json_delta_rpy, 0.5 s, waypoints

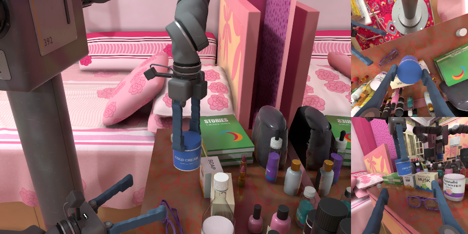R 370 -195 100, 64 77 0, 77 -64 0, 124. L 449 -66 193, 0 -1 -100, 31 95 -1, 70. Camera 566 -723 598, -19 87 -46, 98 21 -1

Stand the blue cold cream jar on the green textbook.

{"right": {"position": {"x": -4.7, "y": -5.2, "z": -0.2}, "rotation": {"roll": 0.2, "pitch": -0.1, "yaw": 0.0}}, "left": {"position": {"x": 56.8, "y": 205.1, "z": 1.6}, "rotation": {"roll": 0.3, "pitch": 0.0, "yaw": 27.2}, "grip": 0.49}}
